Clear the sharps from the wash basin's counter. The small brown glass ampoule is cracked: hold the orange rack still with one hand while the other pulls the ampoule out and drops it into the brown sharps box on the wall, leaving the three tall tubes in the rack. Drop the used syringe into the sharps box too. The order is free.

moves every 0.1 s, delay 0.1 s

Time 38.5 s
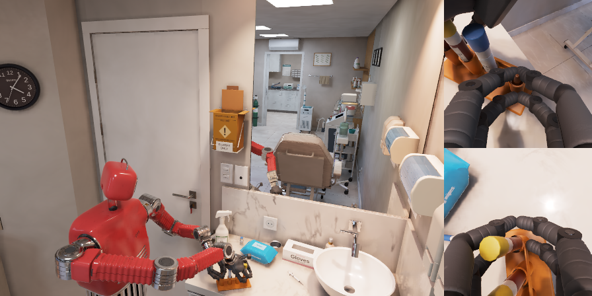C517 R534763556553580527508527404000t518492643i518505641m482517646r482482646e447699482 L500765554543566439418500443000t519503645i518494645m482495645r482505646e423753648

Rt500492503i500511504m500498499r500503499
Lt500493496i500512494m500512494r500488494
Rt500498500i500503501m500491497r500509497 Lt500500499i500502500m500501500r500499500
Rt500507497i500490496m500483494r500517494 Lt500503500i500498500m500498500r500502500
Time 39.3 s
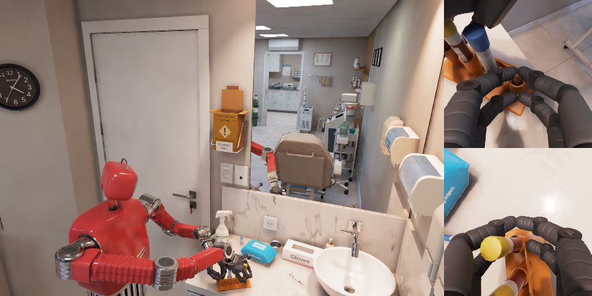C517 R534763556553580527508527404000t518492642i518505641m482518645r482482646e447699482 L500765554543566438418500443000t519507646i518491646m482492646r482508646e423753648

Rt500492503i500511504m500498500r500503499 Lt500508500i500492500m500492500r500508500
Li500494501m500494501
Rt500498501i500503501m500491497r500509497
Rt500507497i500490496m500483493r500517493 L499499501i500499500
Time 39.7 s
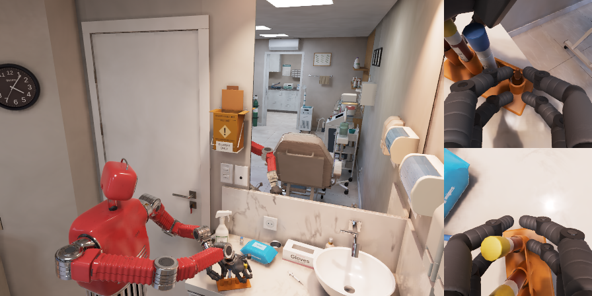C517 R534763556553580527508527404009t518486645i518512644m482519646r482481646e447699482 L500765554543566438418500443013t519514646i518485646m482485646r482514646e423753648

Rt500511496i500485494m500480492r500521492 L498499503
Ri500489495 L498499504499500499500
Rt500504498r500520492
Rt500499501i500502501m500488496r500513496
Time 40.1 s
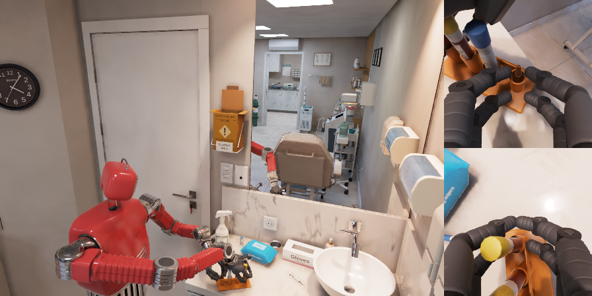C517 R534763556553580527508527404000t518492643i518504641m482518645r482482646e447699482 L500765555543565438418500443015t519515646i518484646m482484647r482516646e422753649

Rt500492503i500511504m500498500r500503499
hold
Rt500498501i500503501m500491498r500509497
Rt500507497i500490496m500483494r500517493
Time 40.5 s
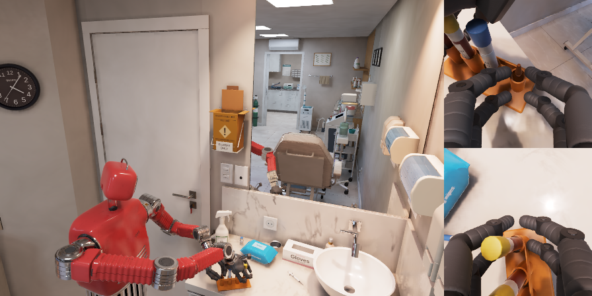C517 R534763556553580527508527404009t518487645i518512644m482519646r482481646e447699482 L500765555544565438418500443015t519515646i518484646m482484647r482516646e421753649

Rt500510495i500485493m500479491r500521491 L500499499t499499500i500502500m500503499r500498500
Ri500488495m500480492 Lt499496500i500504500m500505499r500496500
Rt500504498i500494497r500520492 Lm500505500r500496500
Rt500499501i500502501m500488496r500513495 L499499500t500496500i500504500m500504500r500496500
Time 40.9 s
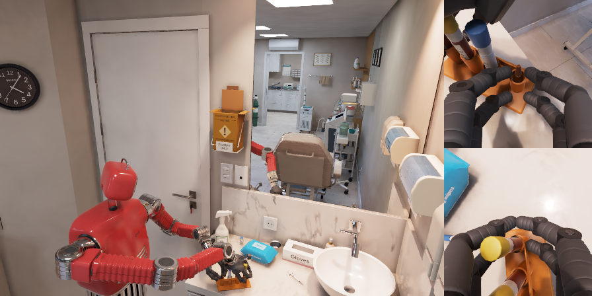C517 R534763556553580527508527404000t518492642i518504641m482517646r482482646e447699482 L500765555544565438418500443012t518514646i518485646m482486646r482515646e421753649

Rt500492503i500511504m500498499r500503499 Lt500496500i500499500m500504500r500495500
Lt500496501i500499500m500505500
Rt500498501i500503501m500492497r500509497 Lt500496501r500495500
Rt500507497i500491496m500483494r500518493 Lt500496500m500504500r500495500
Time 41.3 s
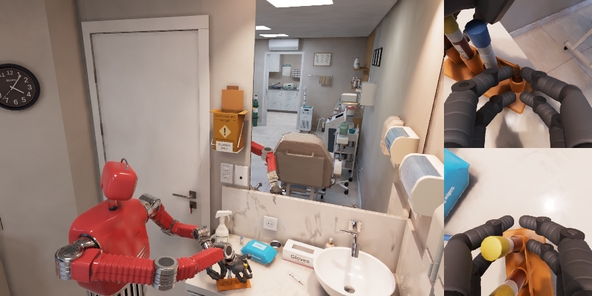C517 R534763556553580527508527404009t518486645i518512644m482519646r482481646e447699482 L500765555544565438418500443007t518509646i518486647m482491646r482510646e421753649

Rt500511496i500485494m500480492r500521492 Lt500499500i500501500m500501500r500498500
Rt500508497i500489495 Lt500495497i500507497m500506497r500495497
Rr500520492 Lt500491495i500513495m500512494r500489494
Rt500498501i500502501m500488496r500513496 Lt500487494i500518493m500516492r500485492
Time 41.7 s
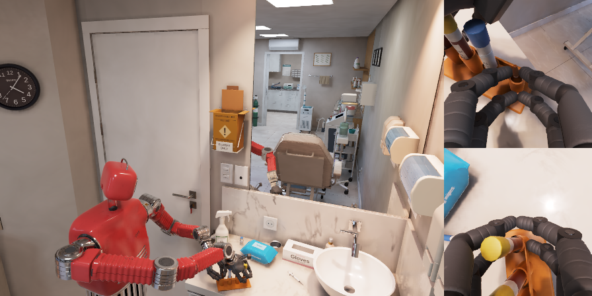C517 R534763556553580527508527404000t518492643i518505641m482518645r482482646e447699482 L500765555544565438418500443006t518508647i518486647m482493647r482507647e421753649

Rt500492503i500511504m500498500r500503499
hold
Rt500498501i500503502m500491498r500509497 Li500517492
Rt500507497i500490496m500483494r500517493
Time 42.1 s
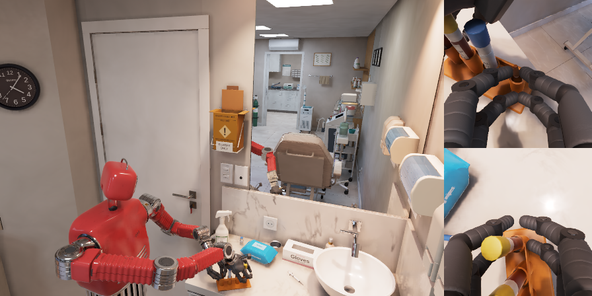C517 R534763556553580527508527404009t518486645i518512644m482519646r482481646e447699482 L500765555544565438418500443006t518508647i518486647m482495646r482506646e421753649

Rt500511495i500485493m500480491r500521491
Rt500508496i500488494 L499498500
Rt500504498i500494497m500481492r500520492 L499496500
Rt500498501i500502501m500488496r500513495 L498493499
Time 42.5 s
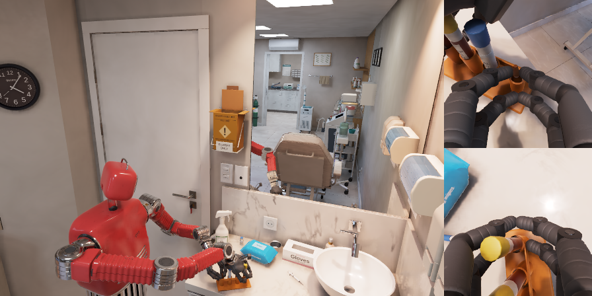C517 R534763556553580527508527404000t518492642i518505641m482517645r482482646e447699482 L500765555544565438418500443006t518508647i518486647m482495646r482506646e421753649

Rt500492503i500511504m500498500r500503499 L498490499
L499488500
Rt500498501i500503502m500492498r500509497 L499485500500500500500
Rt500507497i500490496m500483493r500518493 L499483500t500493497i500511496m500514494r500486494
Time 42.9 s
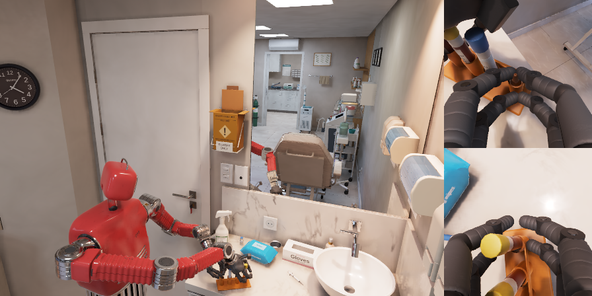C517 R534763556553580527508527404009t518486645i518512644m482518646r482481646e447699482 L499762555544565438418500442000t518503645i518491645m482495646r482506646e423752649

Rt500510496i500485494m500480492r500521492 L499480500t500492496i500513495m500515493r500485493
L498480500t500493496
Ri500494497 L498482500i500516492m500516492r500484492
Rt500499501i500502501m500489497r500514496 L498484500
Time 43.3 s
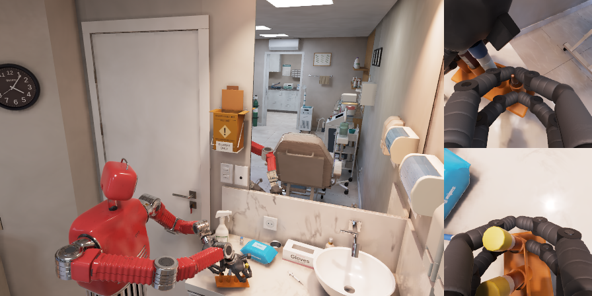C517 R534763556553580527508527404000t518492643i518504641m482517645r482481646e447699482 L500756555544566438418500442000t518500644i518491646m482495646r482506646e427751649

Rt500492503i500511504m500498500r500503500 L499487502t500494497i500513493
Rr500503499 L499491503i500513494e501500500
Rt500498500i500503501m500492497r500509496
Rt500507497i500491496m500483494r500518493
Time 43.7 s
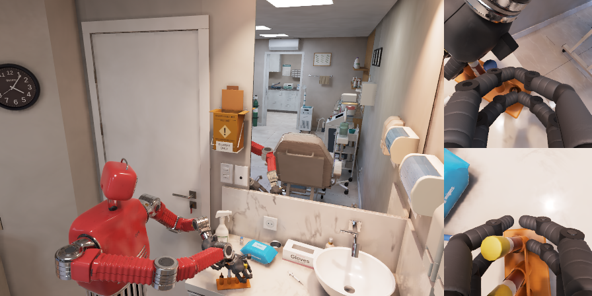C517 R534763556553580527508527404009t518486645i518511644m482518646r482481647e447699482 L499750555544565438418500442000t518501644i518491645m482495646r482506646e430749650

Rt500511496i500486494m500480492r500521492 L499499500
Rt500508497r500520492
Ri500494497
Rt500497501i500503502m500490497r500511496 Lt500499500i500505498m500506498r500494498
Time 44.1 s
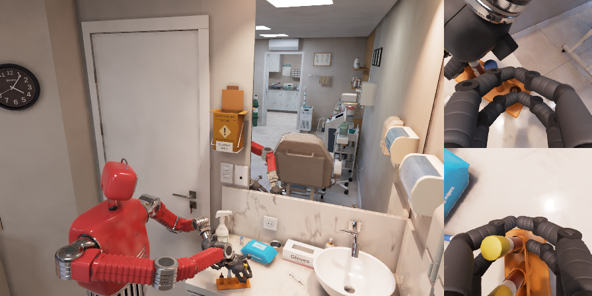C517 R534763556553580527508527404000t518492643i518505641m482517645r482482646e447699482 L499750555544565438418500442000t518501644i518491646m482495646r482506646e429750650

Rt500492503i500511504m500498500r500503499 Lt500502501i500502499m500503499r500497499
Li500502499
Rt500497501i500505501m500494498r500507498 Lt500501500r500497498
Rt500506498i500492497m500485495r500515495
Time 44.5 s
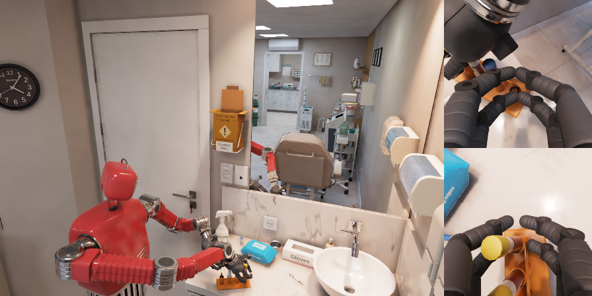C517 R534763556553580527508527404010t518486645i518512644m482519646r482481646e447699482 L499750555544565438418500442000t518503645i518490646m482494646r482507646e429750650

Rt500511495i500485493m500480491r500521491
Rt500509496i500487494m500480492 Lt500496498i500508496m500509495r500491496
Ri500493497 Lt500491496i500514493m500515492r500485493
Rt500497501i500503502m500490497r500511496 Lt500493496i500513494m500513493r500487493
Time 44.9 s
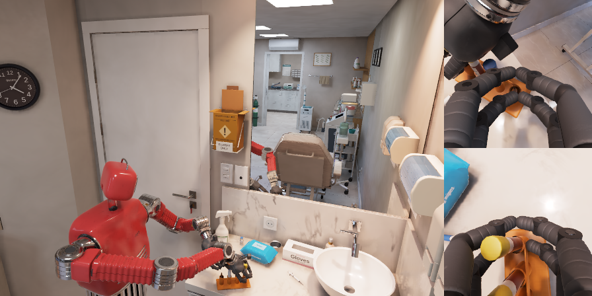C517 R534763556553580527508527404000t518492642i518505641m482517645r482482646e447699482 L499750555544565438418500442000t518503645i518491646m482495646r482507646e429750650

Rt500492503i500511504m500498500r500503499 Lt500502499i500504497m500502497r500497497
Rt500492503i500510504 Lt500512501i500495500m500490500r500509500
Rt500499501i500502501m500491497r500510497 Lt500516502i500490501m500485501r500514501
Rt500508497i500489496m500482493r500518493 Li500490502
Rt500511496i500485494m500480492r500521492 Lt500506501m500492502r500507502
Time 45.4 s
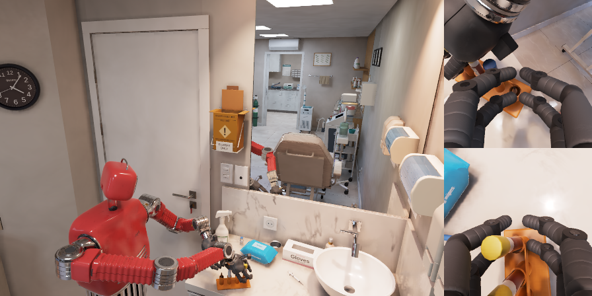C517 R534763556553580527508527404012t518485645i518513645m482518646r482481646e447699482 L499750555544565438418500442008t518512645i518488645m482489645r482512645e429750650

Ri500489495 L499501502i500498501m500498501r500502501
Rt500502499i500497498m500484494r500517493 L499506506501500500500
Rt500494502i500507503m500494499r500507498 L498510507t500499500m500501500r500499500
Rt500492503i500511504m500498500r500503499 L498513504
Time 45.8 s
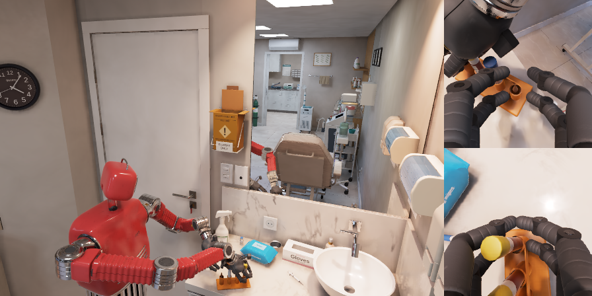C517 R534763556553580527508527404000t518492643i518505641m482517645r482482646e447699482 L499752556544566438418500442020t518518646i518482647m482481647r482519647e428749651

L499516501m500501500r500499500
Rt500501500i500500499m500490497r500510497 L500516500i500501500r500499500
Rt500509496i500488495m500482493r500518493 L499516500r500499500
Rt500511495i500485493m500480492r500521491 L499514500m500501500r500499500
